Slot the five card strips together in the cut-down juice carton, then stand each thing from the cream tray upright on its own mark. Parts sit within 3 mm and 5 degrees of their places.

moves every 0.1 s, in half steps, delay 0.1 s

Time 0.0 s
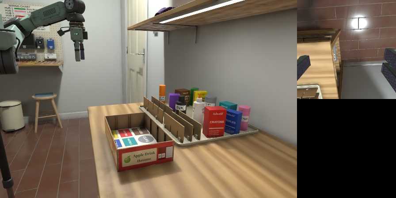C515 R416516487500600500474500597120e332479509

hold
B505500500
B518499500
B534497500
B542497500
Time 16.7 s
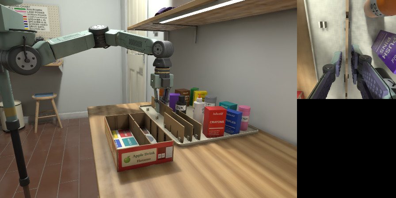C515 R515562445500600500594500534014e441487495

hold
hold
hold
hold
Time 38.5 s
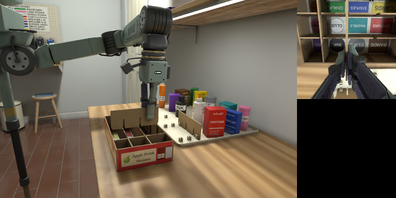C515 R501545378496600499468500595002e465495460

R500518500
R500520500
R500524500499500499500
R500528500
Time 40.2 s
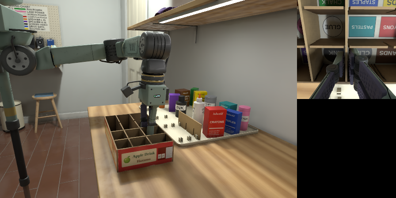C515 R501560378496600498468500595013e465503461

R500486500
R500464500
R504442504500496500500
R509428510500486500500
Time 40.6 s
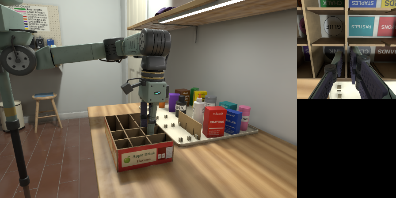C515 R501555379496600498467500595013e465499461

R516434518500476500500
R521454521500468500500
R525474526501464499500
R525488526501464499500
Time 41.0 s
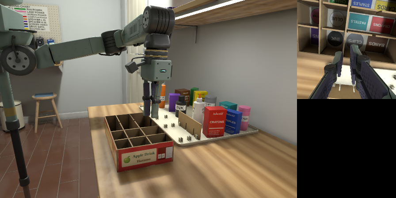C515 R505543382497600498450501587013e463493463

R525494526501462499503
R524500524500462500500
R525504526500462500500
R525506526501464499500
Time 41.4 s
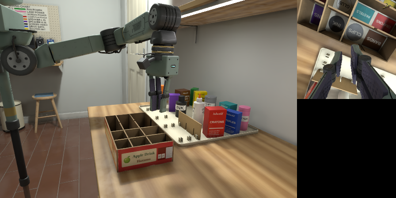C515 R510542387498600498430500572016e463492464

R525506526501466499500
R525508526501464499500
R525508526501462499500
R524508524500464500500
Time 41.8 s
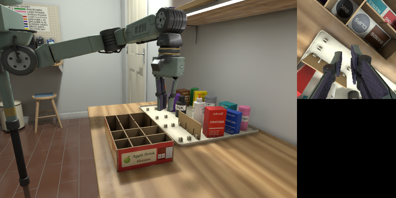C515 R516543394499600498412500547016e462492466

R525508526500464500500
R525508526501464499500
R525508526501464499500
R524508524501464499500
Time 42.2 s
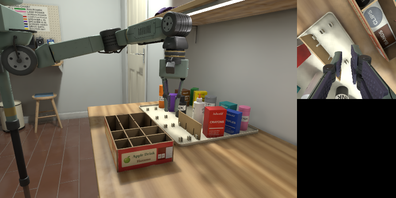C515 R521545399500600498402500522016e461492467

R525508526503464500500
R524506527501462501500
R523506525500462500503
R525508526501464499500
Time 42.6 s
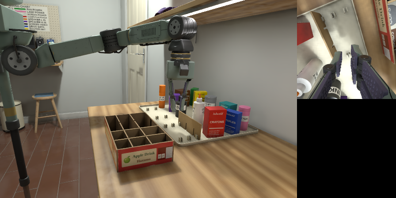C515 R526546404499600499400499497016e462492467

R524508524501466499500
R521508521501468499500
R516506515500476500500
R508502506500490500500
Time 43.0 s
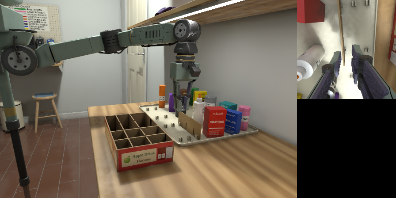C515 R532548410500600500405500469019e462493467

hold
hold
R501516501500498500500
R503534500
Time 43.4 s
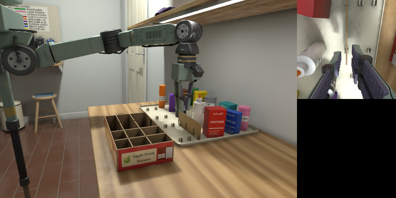C515 R532549410500600500406500467019e462494467

R500546500500498500500
R500546500
R500536500
R500526500500500500481
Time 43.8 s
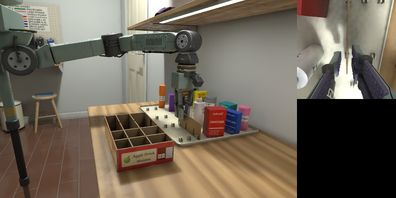C515 R532558410500600500406500465019e463498467

R500514500
R500506500
R500502500
hold
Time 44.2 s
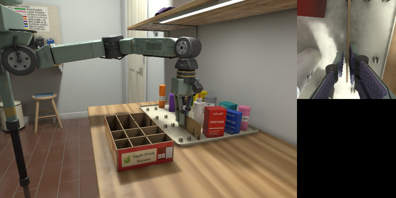C515 R532561410500600500406500465005e463499468

hold
hold
hold
R500476500501502499500
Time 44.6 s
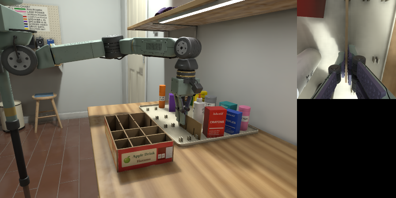C515 R532561410500600500406500466002e463499468

R496450498501506499500
R485444492500518500500
R474452488499530501500
R470464484500536500500
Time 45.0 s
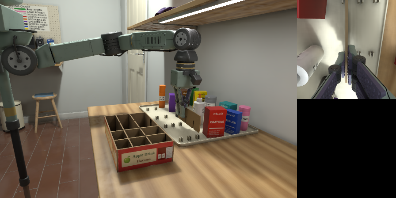C515 R531553409500600500404500472002e462495468

R470472484500538500500
R470474484501540501500
R471476486501538501500
R471478486499536501500
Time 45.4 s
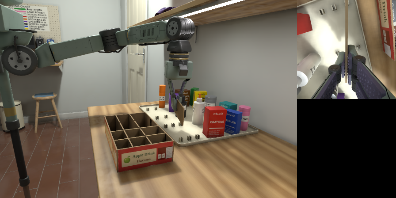C515 R524545406501600501400501504002e460491470

R470480487499538501500
R471482486500538500500
R471482486501538501500
R471482486501538501500
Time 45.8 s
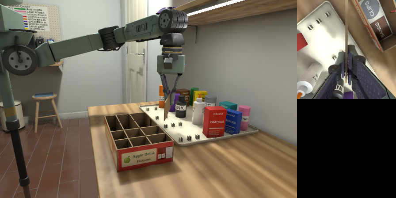C515 R518541403501600500404501528002e459490471

R471482486500538500500
R470484487500538500500
R471486486499536501500
R471486486499536501500
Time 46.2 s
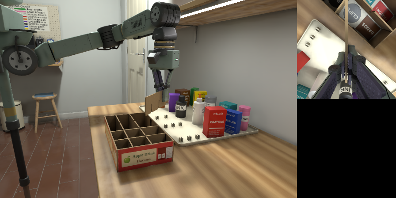C515 R511537400501600500418500557002e458488472

R471490486501538501500
R471492486501538501500
R470494484500538500500
R471500486500536500500
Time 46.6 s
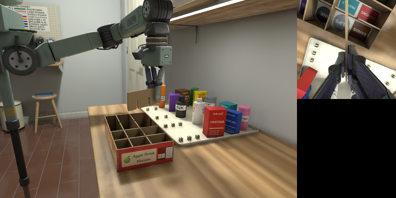C515 R504535396500600501437500578002e458488473

R471506486500536500500
R471522486501536501500
R472538487501534501500
R482548492499522501500
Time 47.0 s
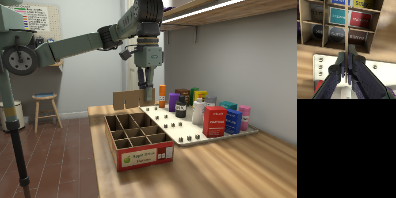C515 R498538393501600501461499592002e458491473

R493546495499510501500
R499528499
R500510500
hold
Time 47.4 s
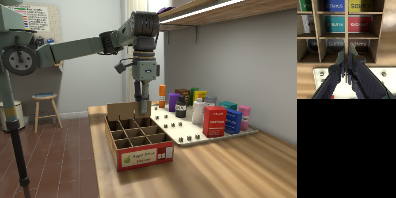C515 R497546392500600501468499595002e459494474

hold
R500506500
R500512500499500499500
R501518501
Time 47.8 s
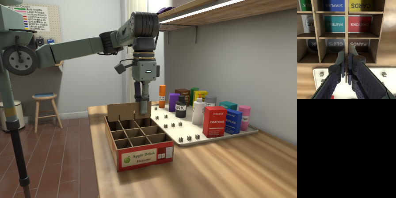C515 R497546392500600500468500595002e459495474

R500520503
R500524500
R500528500
R500530500
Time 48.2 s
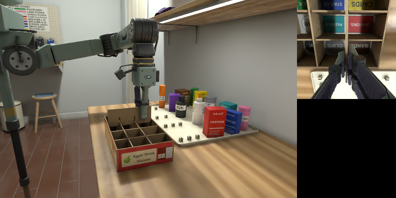C515 R497551393501600500468500595002e459498475

R500530500
R500532500
R500530500
R500522500
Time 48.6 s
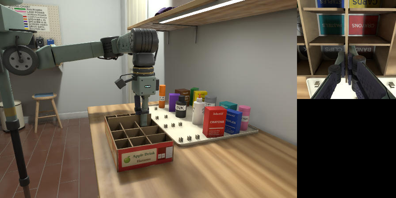C515 R497558393501600500468500595002e460501475

R500516500
R500508500
hold
R500502500
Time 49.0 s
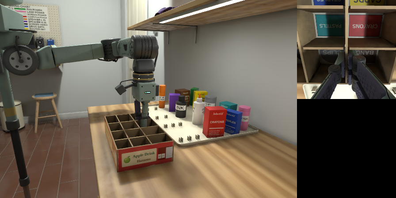C515 R497561393501600500468500595002e460502475

hold
R500502500500500500510
R500502500500500500507
hold
hold
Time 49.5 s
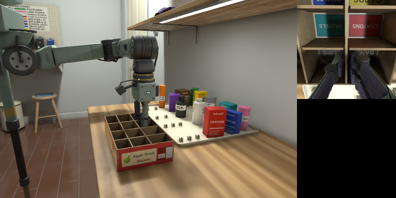C515 R497561393500600500468500595013e460502475

R500494500
R500474500500498500500
R503452500501494501504
R506440500498480507500
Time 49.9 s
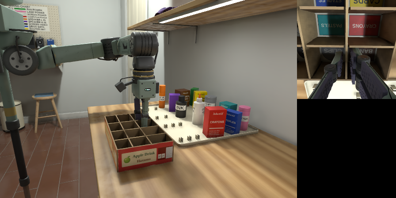C515 R497556393500600500466500594013e459499475

R508438501492462512508
R511454501488452513500
R515470502486450515503
R521478503485450513500
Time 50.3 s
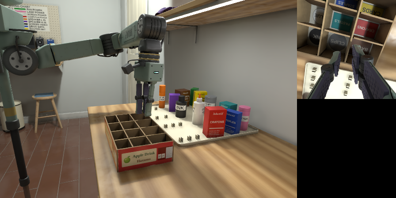C515 R499546393492599491438502578024e459497476

R527480506482450513504
R535484509479452513500
R544488514477452510505
R556490518475452508500
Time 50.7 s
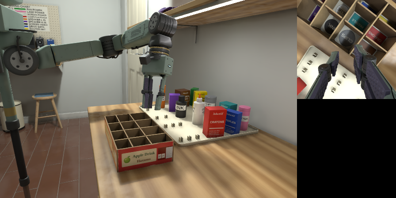C515 R505542394489596475416504554028e457499479

R565490522471452507504
R572492524471454504500
R579492526470454502504
R582494526470454500500
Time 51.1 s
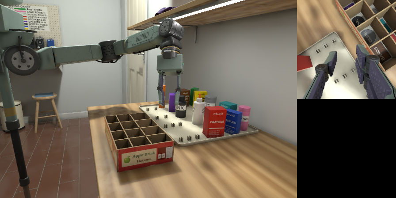C515 R520540399497589454402507520036e455505484

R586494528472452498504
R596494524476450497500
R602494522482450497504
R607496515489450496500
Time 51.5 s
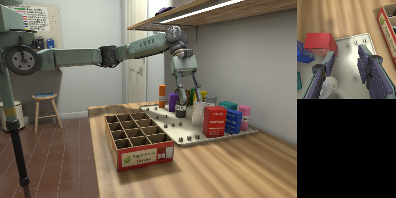C515 R542539405520577440403508478045e454511486

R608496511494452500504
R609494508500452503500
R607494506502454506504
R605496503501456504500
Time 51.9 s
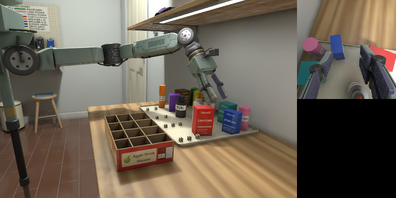C515 R565538408537577448416503446052e461506474

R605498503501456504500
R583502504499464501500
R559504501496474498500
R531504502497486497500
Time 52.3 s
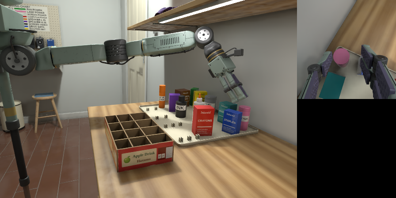C515 R582538409546577456431500427052e466504458

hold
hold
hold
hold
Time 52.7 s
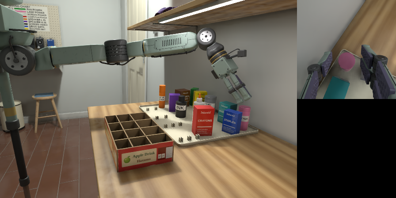C515 R584538409548577458434500425052e467504455

hold
R501522499
R501542499
R501546499
R500536500500500500474
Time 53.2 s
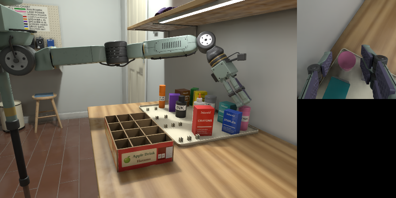C515 R585544409549577458434500425052e468508456

R499520499
R500510500
hold
hold
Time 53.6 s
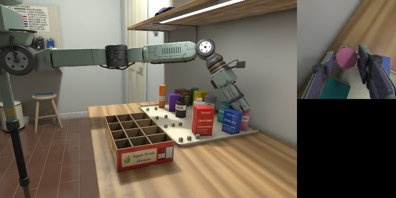C515 R585548409549577458434500425038e467509456

hold
R497476503495500494500
R493450507489500488500
R489426512484500485500
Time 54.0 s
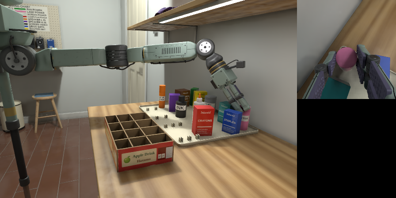C515 R585546409550575457434500425036e467509458

R485416508481500482500
R472414493479500479500
R453422475477502477500
R434432459479502479500
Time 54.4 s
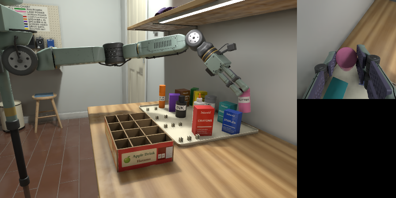C515 R579527409561559447435499424036e459507478

R424446450484502485500
R414464442492504494500e468484545
R410482441500506503500e477478528
R409498439506506510500e484462515
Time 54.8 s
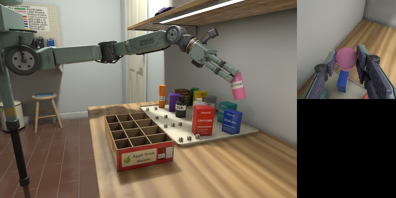C515 R562517398565548441433498425036e451503488

R409510442513504515500e492450499
R409516442517504517500
R409518442517506517500
R406516442517506517500
